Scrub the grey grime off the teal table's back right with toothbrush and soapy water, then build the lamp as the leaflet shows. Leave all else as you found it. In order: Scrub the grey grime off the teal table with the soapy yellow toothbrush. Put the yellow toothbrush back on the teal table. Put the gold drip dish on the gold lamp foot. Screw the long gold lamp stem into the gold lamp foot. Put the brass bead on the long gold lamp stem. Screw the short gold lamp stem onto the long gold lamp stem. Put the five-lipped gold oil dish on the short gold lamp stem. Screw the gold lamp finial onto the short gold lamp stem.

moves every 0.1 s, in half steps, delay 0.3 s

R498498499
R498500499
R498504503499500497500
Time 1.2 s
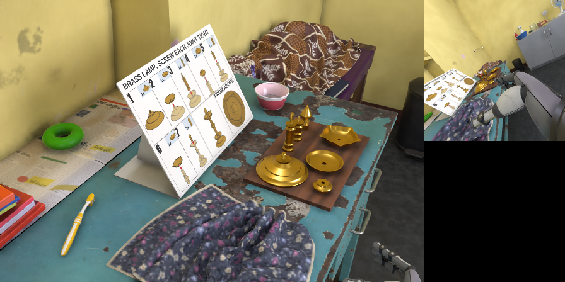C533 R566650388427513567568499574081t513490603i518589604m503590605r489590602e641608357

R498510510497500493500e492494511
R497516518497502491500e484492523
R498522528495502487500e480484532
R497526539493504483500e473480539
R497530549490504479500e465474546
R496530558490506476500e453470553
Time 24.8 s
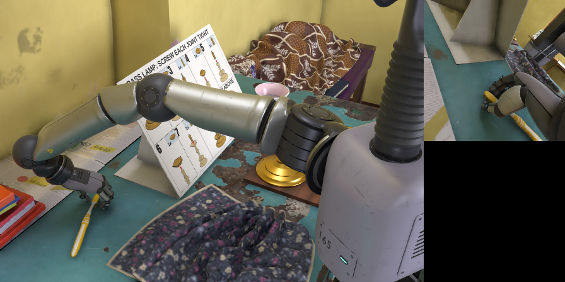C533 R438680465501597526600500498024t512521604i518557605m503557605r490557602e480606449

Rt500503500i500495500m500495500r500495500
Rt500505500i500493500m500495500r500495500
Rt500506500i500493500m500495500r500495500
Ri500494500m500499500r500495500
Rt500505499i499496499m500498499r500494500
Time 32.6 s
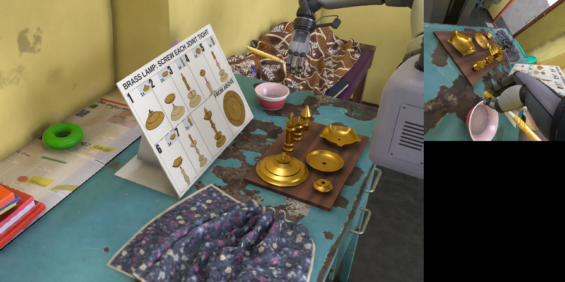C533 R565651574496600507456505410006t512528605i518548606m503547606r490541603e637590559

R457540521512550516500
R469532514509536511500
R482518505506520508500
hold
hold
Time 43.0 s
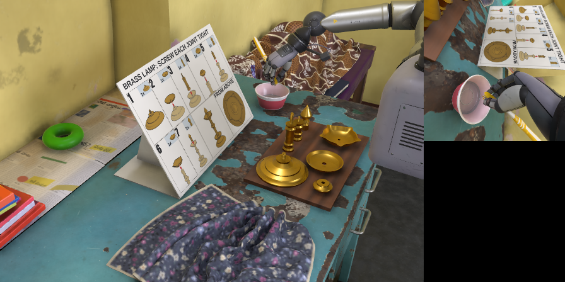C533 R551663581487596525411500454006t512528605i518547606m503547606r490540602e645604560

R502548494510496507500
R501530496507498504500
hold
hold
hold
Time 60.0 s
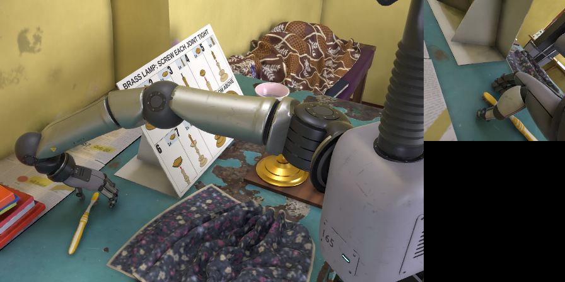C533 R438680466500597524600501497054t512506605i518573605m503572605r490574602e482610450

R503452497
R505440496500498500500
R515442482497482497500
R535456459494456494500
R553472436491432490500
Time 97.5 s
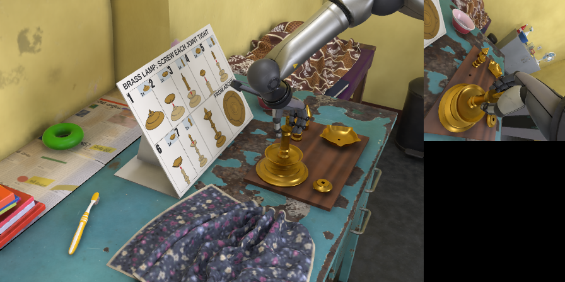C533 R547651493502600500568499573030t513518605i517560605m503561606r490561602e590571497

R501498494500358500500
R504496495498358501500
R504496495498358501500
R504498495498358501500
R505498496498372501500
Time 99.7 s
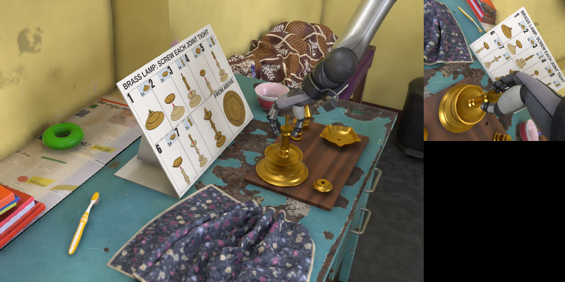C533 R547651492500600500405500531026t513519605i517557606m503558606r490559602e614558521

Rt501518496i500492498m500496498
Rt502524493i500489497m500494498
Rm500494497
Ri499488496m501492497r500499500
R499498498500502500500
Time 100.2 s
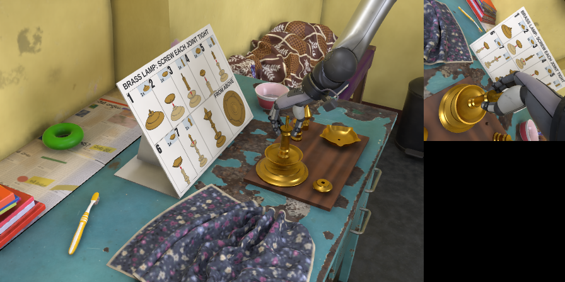C533 R547651492500600500405500531022t513521605i518555606m503556606r490550602e614558522

R499498498500518500500e493506498
R498498501500562500500
R498498501500604500500
R498498501501630502500
R498498501501640502500
R498498501503644500500
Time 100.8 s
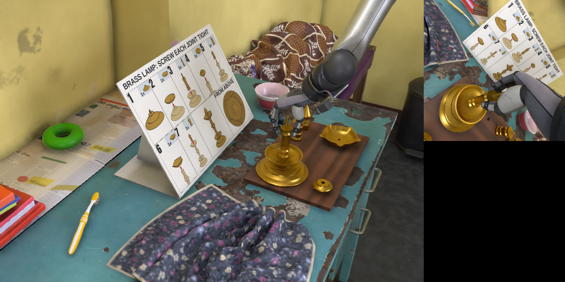C533 R547651492501600499414501550021t513521605i518555605m504555606r490549602e612559520

R501498502502644499500
R501498502502644499500
R503498500500644500500
R503498500500644500500
R502498499500644500500
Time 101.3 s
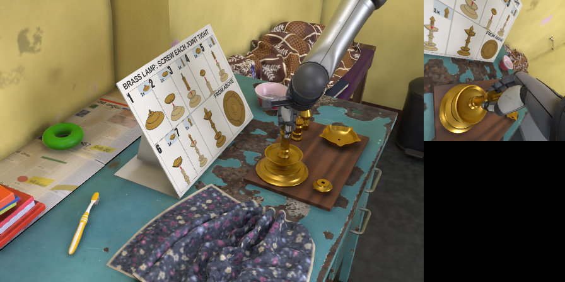C533 R547651492500600500502500600021t512521605i517554605m504555606r490549602e597561505

R503498498500642500500
R503498498500642500500
R503498498500644500500
R503498498500644500500
R502498496500644500500
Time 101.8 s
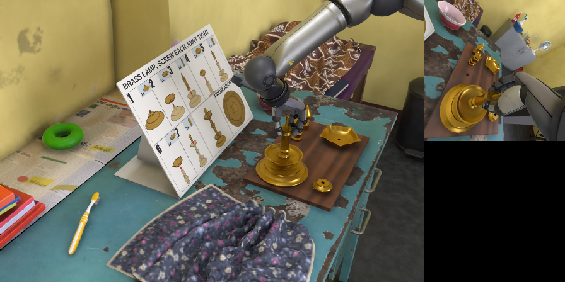C533 R547651493500600500589500545021t511522605i518554605m504556606r490549602e590572497

R502498496500642500500
R500498497500642500500
R500498497500642500500
R500498497498644501500
R500498497500644503500
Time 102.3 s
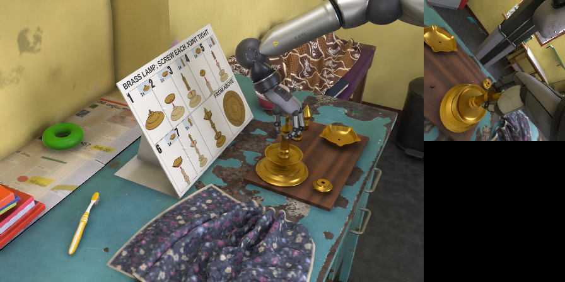C533 R548651493500600500581500442021t512522605i518555605m504556606r490549602e593578503

R498498497500644503500
R498498497498640501500
R498498497498626501500
R498500497500612503500
R498498497500590503500
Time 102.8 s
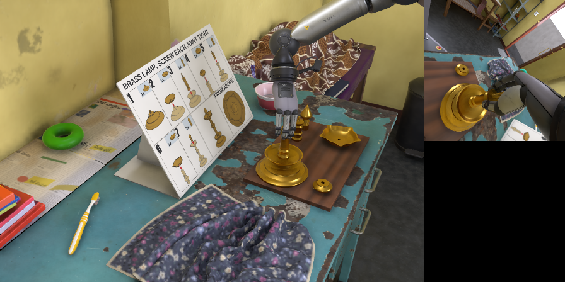C533 R548651492501600502487502401021t513522605i518555605m504556606r490549602e611574522

R498498497498556504500
R499498498
hold
hold
hold
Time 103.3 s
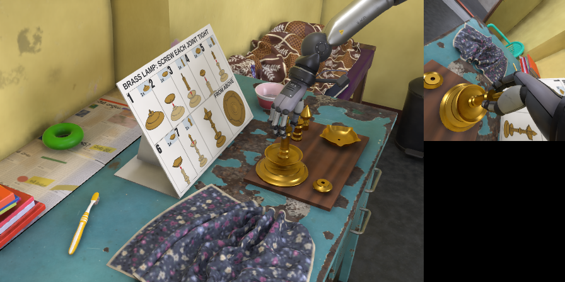C533 R548651492500600500426500433021t513522605i518555605m504556606r490549602e623569529

R499498498501496502500t501513497i500492498m500495498
R499498498501490502500t500502500i500499500m500499500
R500500500503460500500t500499500i500501500m500501500r500501500
R500500500502428499500t500498500i500503500m500503500r500503500
R501500502502400499500t499497500i500504500m500504500r500505500
R502498499499378498500t499496500m500504500r500505500
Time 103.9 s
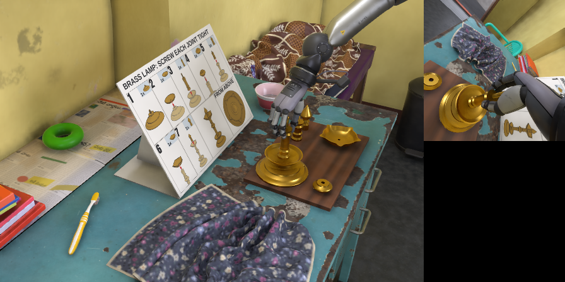C533 R548651492500600500426500432022t514521605i518555606m504556606r490549602e623569529

R502498499497366500500i500502500
R500496497497358500500
R500498497498356501500
R500498497500356500500i500499500r500504500
R502498499500358500500t500501499m500499499r500506500
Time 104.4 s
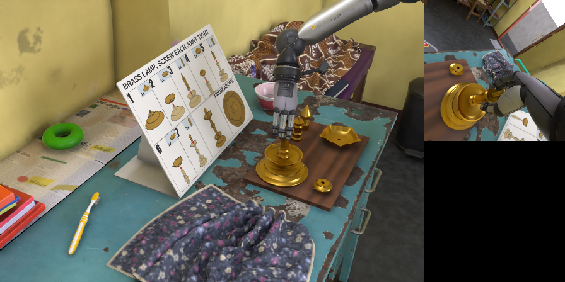C533 R548651493501600501491501400031t513517605i518561606m504561606r490554602e612574523

R502496499502358499500
R500496500502356499500t500502500
R500498500504356499500
R498496501504356499500
R498496501503356500500
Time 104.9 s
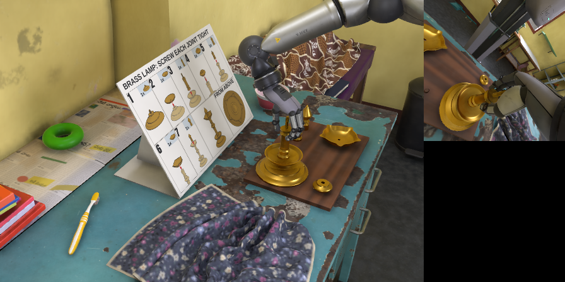C533 R547651492499600499584500445031t513517604i518560606m504560605r490560602e594579504

R498496501503356500500
R500496500503356500500
R500496497502358499500
R499498496500358500500
R501498494500358500500
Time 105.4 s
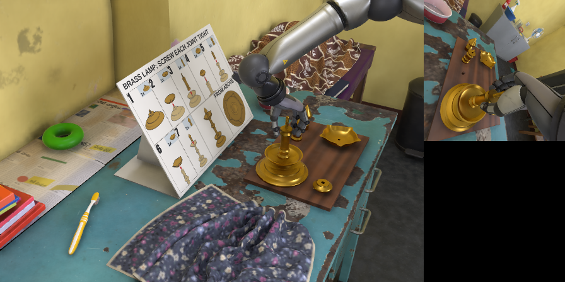C533 R547651493500600500587500549029t513518605i518560606m504560605r490561602e590573497

R502498496500358500500
R504498495502358499500
R504498495500358500500
R504498495500358500500t499500499
R504498495500358500500t499501499e587496582
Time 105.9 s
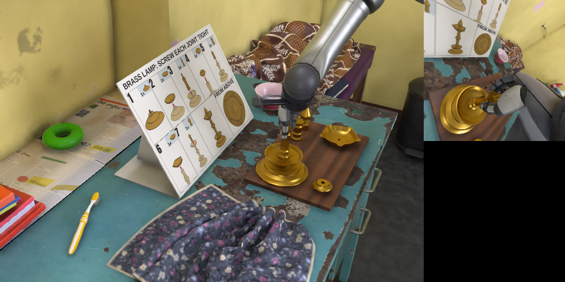C533 R546651493500600500497500600029t513518605i518560606m504560605r490561602e596562505

R505498496500376500500
R503498498501420502500
Rt499501500
hold
hold
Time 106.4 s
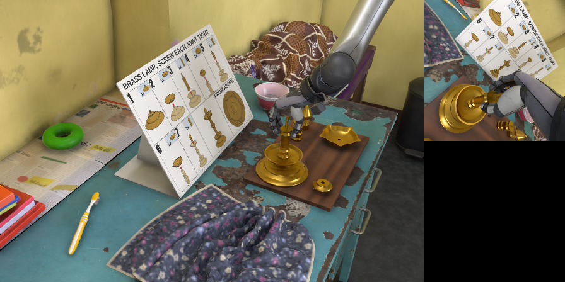C533 R547651492501600500411501546030t513518604i518560606m504560605r490561602e612559520

hold
Rt501500500i499493499m500495500r500495500
hold
Rr500495500
Ri500499500m500495500r500494500
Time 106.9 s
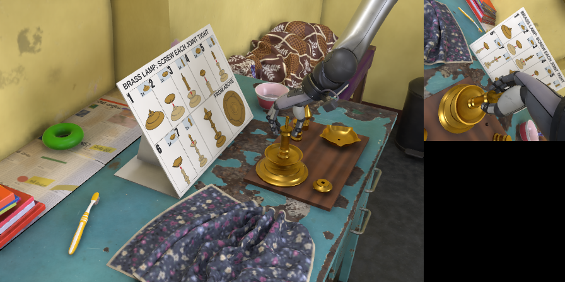C533 R547651492500600500405500531029t512518604i518560606m504560605r490561602e615559522

Ri500501500m500495500r500494500
Rm500495500r500494500
Rt500507499i500496499m500499499r500497500
Rt501514497i500493498m500498498
Rt500510498i500495499m500499498
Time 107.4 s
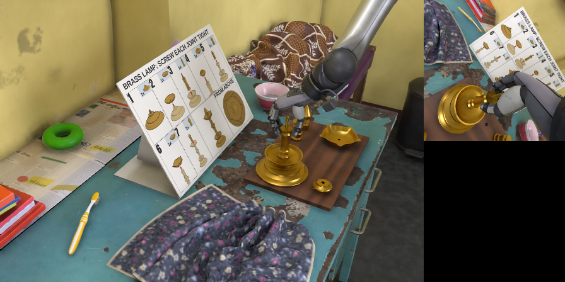C533 R547651492500600500405500531025t513518604i517556605m504554606r490551602e614559522

R502498499500502500500t500510498i500495499m500497499
R502498499500522500500t500511498i500494499m500496499
R500498500500566500500t501512497i500493498
R499500498500608500500t501514497i499491498m500494498
R499500498500632500500t501515496r500498500
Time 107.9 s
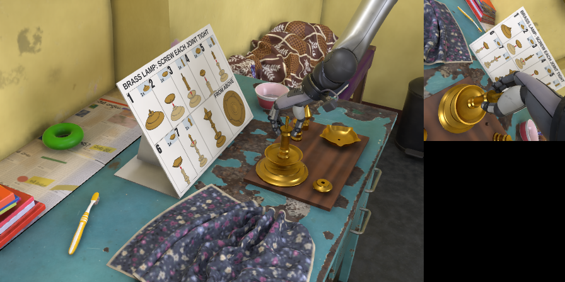C533 R547651492500600500405500532022t513520604i518554605m503555605r490549602e614559522

R499500498500640500500t501517496i499490497m500494498
R500500500500642500500t502520495i499489497m501493498e433528431
R502500499500644500500t503521494
R502500499500644500500
R503500498500642500500i500489496
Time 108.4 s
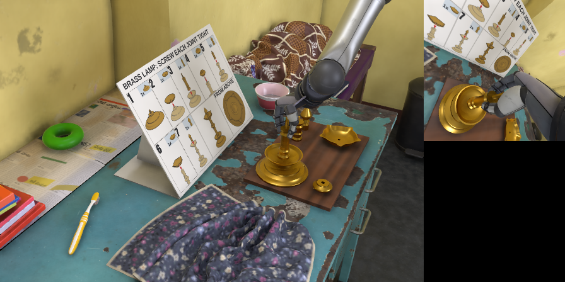C533 R547651492500600500461500592021t512520604i518553605m503554605r490548602e602559511

R502500496500642500500
R500500497500642500500
R500500497500644500500
R500500497498644501500t504519494m500491496
R500500497498644501500
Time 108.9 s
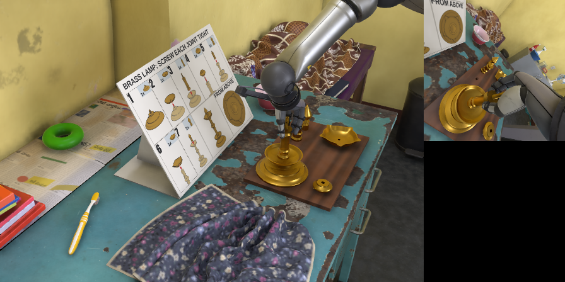C533 R547651493500600500564500577021t512521604i518554605m504555606r490548602e592568499

R500500497498642501500
R499500498500642503500
R499500498501644502500
R499500498501644502500
R499500498498644501500
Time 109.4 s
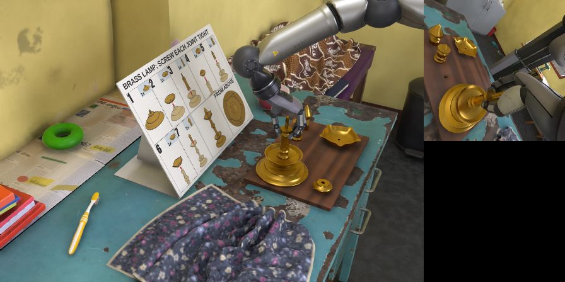C533 R548651492500600500598500480021t514521604i519554606m503554605r490548602e590578498

R499500498498644501500
R497500500498644501500
R497500500500644503500
R497500500500640503500
R499500498500626503500
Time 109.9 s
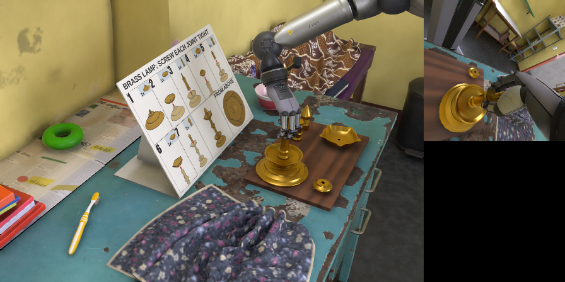C533 R548651492501600501528501404020t514521604i519554605m503554605r490548602e602577515

R499500498500612503500
R499500498498588504500t500518495i498487496
R499498498498552504500
hold
hold
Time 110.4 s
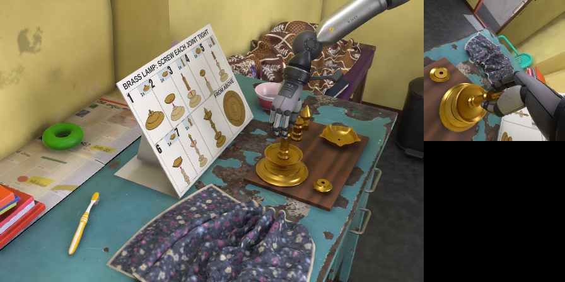C533 R547651492501600501437502422020t514521604i519554605m503554605r490547602e621572529

R500500500500502500500
hold
hold
hold
R500500500500498500500t500511498i500493498m500496499
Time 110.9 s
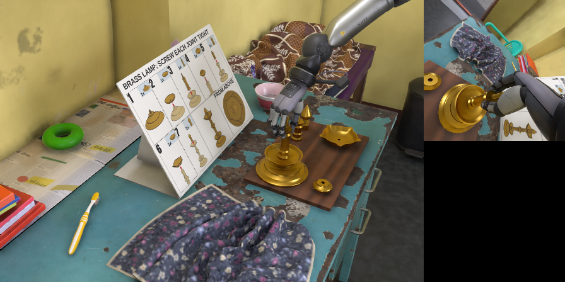C533 R547651492500600500425500433021t514520604i517554605m503554605r490547602e623570530

R500500500500490500500t500501500i500499500m500499500
R501500502502462499500t500499500i500501500m500501500r500502500
R501500502503430500500t500498500i500503500m500503500r500503500
R501500502500400500500t499496500i500503500m500504500r500505500
R502500499498382501500i500502500m500504500r500504500
R502498496497370500500
R501496494498366501500i499500499
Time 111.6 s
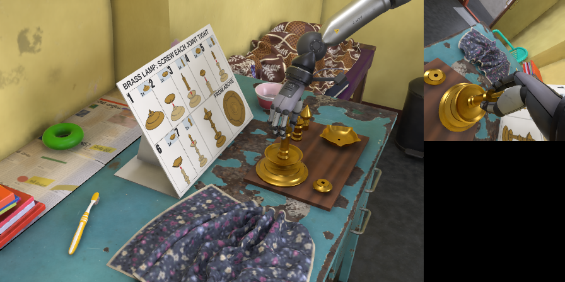C533 R547651492501600501439501421025t515519605i517557606m503555605r490549602e622572529

R502496496500364500500
R500498497500364500500
R502498499502364499500
R502498499502364499500
R500496500502364499500t500501500m500501500r500503500
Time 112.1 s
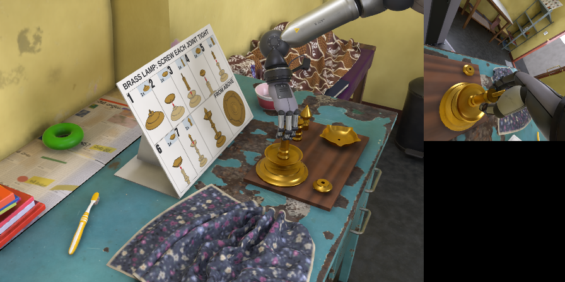C533 R547651492499600500530501405031t514516605i517560605m503559605r490553602e604576517

R500496500502364499500i501500501r500508500
R498496501502364499500t499502500
R498496501503364500500t499502500i501500500
R498498501503364500500
R500498500503364500500
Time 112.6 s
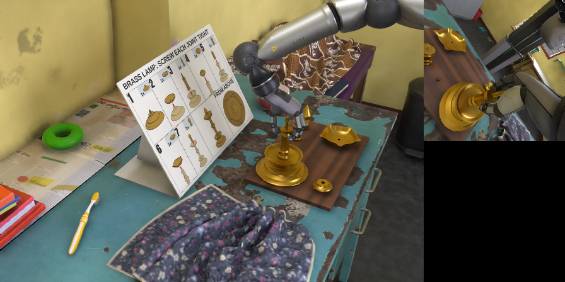C533 R547651492500600499597500476032t514516605i517560605m503560605r490556602e591579499

R499498498502364499500
R499498498500364500500
R499498496500364500500
R501498494500366500500
R501498494500366500500
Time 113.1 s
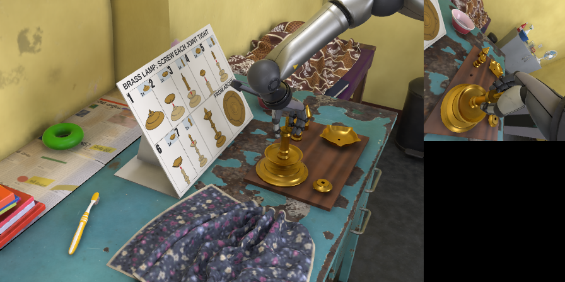C533 R547651493500600500570500572030t513518605i518560605m503560605r490561602e591571498

R502498493500366500500
R501498492500366500500
R503500490500366500500
R504500492500386500500
R505500494501428502500
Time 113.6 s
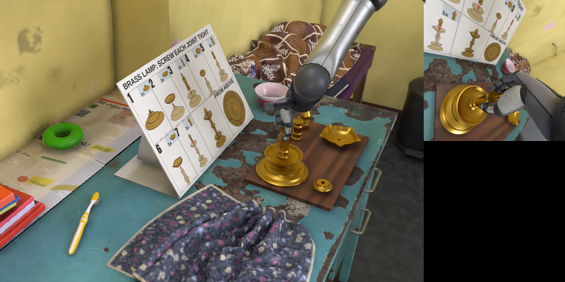C533 R546652492500600500474500597030t513518605i518560605m503560605r490561602e598562507

hold
hold
R499498498
hold
Rt499510500i501496501m500496501r499496501
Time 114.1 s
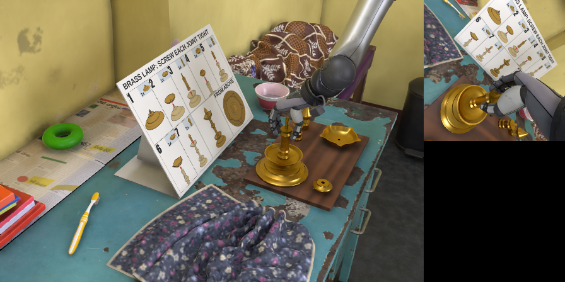C533 R547652491500600500416500555030t513518605i518560605m503560605r490561602e609559518

Rt500515498i501492498m500492497r499492498
R502498499500500500500t500516497i501492498r499492498
Rt500519495i500492498m501492497r500492498
Rt498519494i499492497m501492497r501492497
Rt497519494r501492497
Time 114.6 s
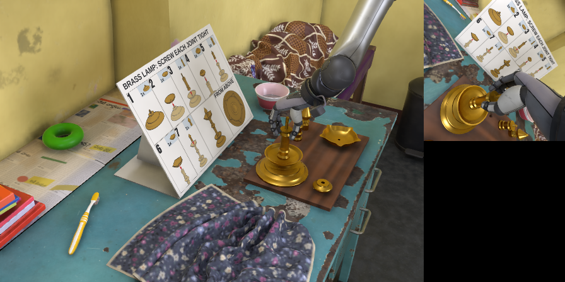C533 R547652491500600500416500555023t513522605i518557606m503558606r489557603e609559518

Rr501493497
Rt497519494r501493496
Rr501493496
hold
hold
R498498501500524500500
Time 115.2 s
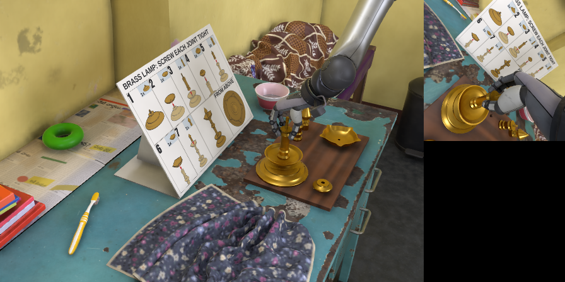C533 R547652491500600500416500555019t512523605i519553604m503557605r490545598e609559518

R497498502500550500500t501519494e472506476
R495498504500588500500
R496498505500616500500t500519494
R496498505503636500500t498519494r501497498
R498498504503642500500t497520494m500494498
R501498504503644500500t496520494
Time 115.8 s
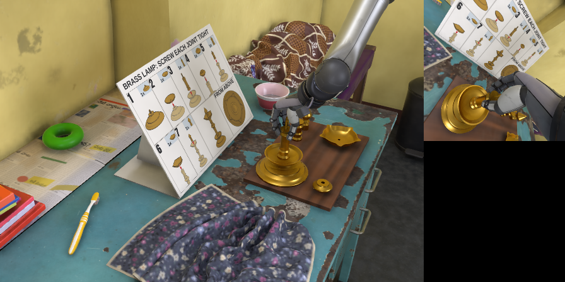C533 R546652491500600499440501580019t513523605i519552604m503556605r490544597e605560514

R501498504500644500500
R502498503500644500500
R504498502500644500500t501519495
R506498501502642499500
R506498501502642499500
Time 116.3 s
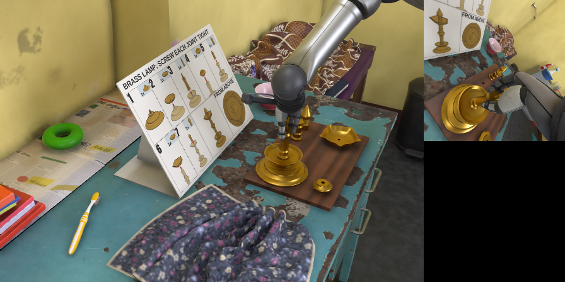C533 R546652493500600499541501591019t512523605i519552603m503557605r490545597e593566501

R507498500500644500500r501497499
R506498498500644500500t498517495
R508498497500644500500t497517495i499492497
R506498495499644498500
R506498495499644498500
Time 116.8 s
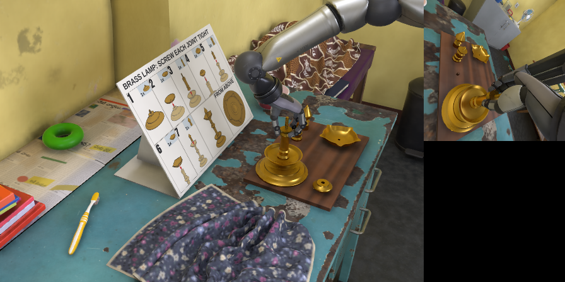C533 R547652494499600500600501507019t514524605i519554604m503558605r490545598e590577497

R505498494499644498500
R502498493500644500500
R502498493498644501500
R501498492498644501500
R500498493496642501500
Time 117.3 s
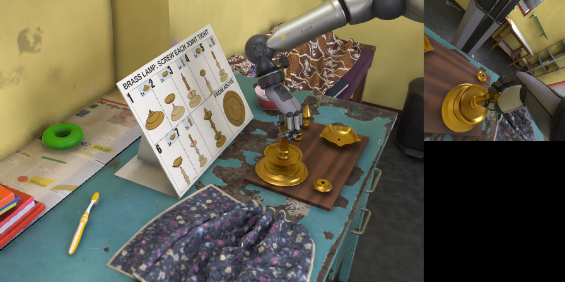C533 R548652493500600501553501415019t513524605i519553604m503558605r490546598e598578510

R497498492496628501500
R498498494497614502500
R498498494498598501500
R501498494497566502500t513517497
R501496494496534501500i500499500r501490496
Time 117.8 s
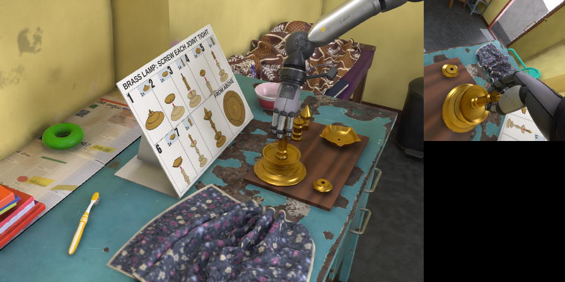C533 R548652492500600501455501411018t503523605i519550603m503558605r490551600e618574527

Rt514518496i499500500r501492497
R502498499500504500500t510517496
R502498499t503513496i500501500m500494498
Rt496506498
hold
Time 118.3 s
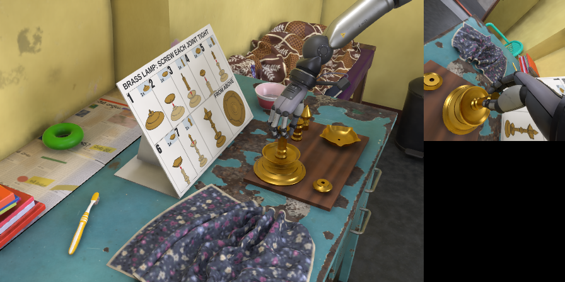C533 R548652491500600500426500433014t514526605i518548602m503557605r490552600e624570530

Rt493504498r501494498
Rt492506498
Rt495505499m500496499r501496499
Rt498502500m500499500r500498499
Rt501499500i500501500m500501500r500501500
Rt500498500i500502501m500502500r500502500
Rt500496500i500504501m500503500r500503500
Rt499495500i500505501m500504500r500504500
Rt497482500i500515502m500512500r500514501
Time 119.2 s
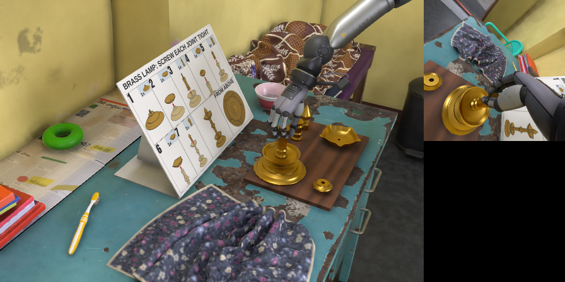C533 R548652491500600500425500433013t518528605i519549602m503558605r490552601e624570530

Rt496478500i500523503m500517500r500520501
Rt496482500i499519502m500513500r500517501
Ri499510500
Ri499503499
Rt499499500
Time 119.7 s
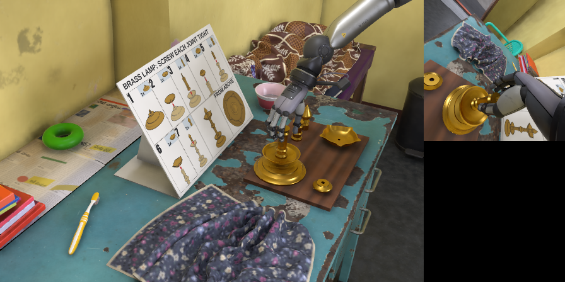C533 R548652491500600500425500433048t515510605i519569606m503572606r490569602e624570530

Ri500501500
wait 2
Rr500501500
R502496499500494500500
R500486500502466499500
R498472504502434499500
R495460504500406500500
R494450502497386500500
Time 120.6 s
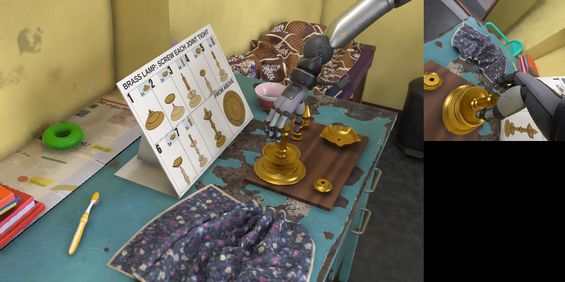C533 R548652491500600500426500433059t513504605i518575605m503575606r490575602e624570530

R496444501497374500500
R498442497498368501500
R507446490498368501500
R521456482500368500500
R532472473502368499500
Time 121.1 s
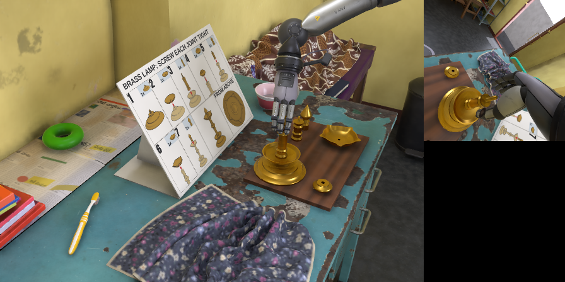C533 R547644493500600501485501401059t513504605i518575605m503575606r490575602e615572525

R539488468502366499500
R540502467502366499500
R539514468503368500500
R536526471503368500500
R532536476503368500500
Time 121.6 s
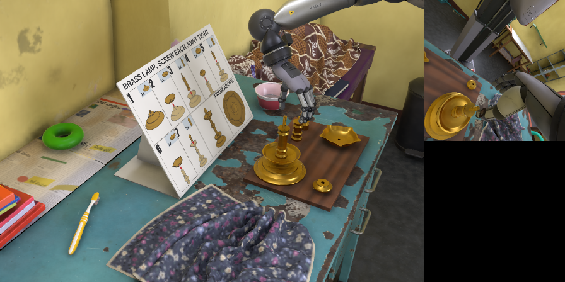C533 R551636489499600499576500435059t513504605i518575605m503575606r490575602e601569512

R527542480502368499500
R523544480500370500500
R521546482500370500500e496496491
R520546483500370500500e499500498
R520548483500368500500e501500502
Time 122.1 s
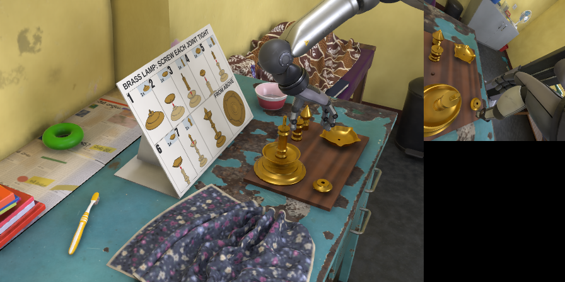C533 R559642483500600500596500530059t513504605i518575605m503575606r490575602e595567505

R520548483500368500500
R521548482500368500500
R521546482500370500500
R521546482501370502500
R521548482501370502500
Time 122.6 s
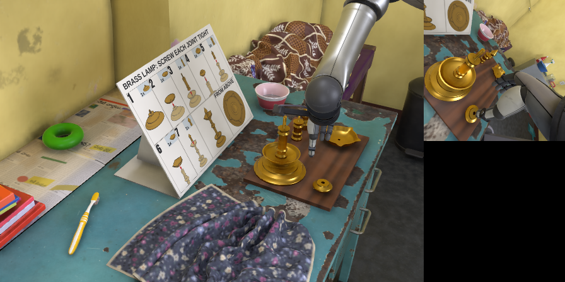C533 R563653480500600500526500597059t513504605i518575605m503575606r490575602e595567504

R520546483500370500500e523502530
R518542481500370500500e530502540
R516534485498388501500
R511520492498430501500
hold
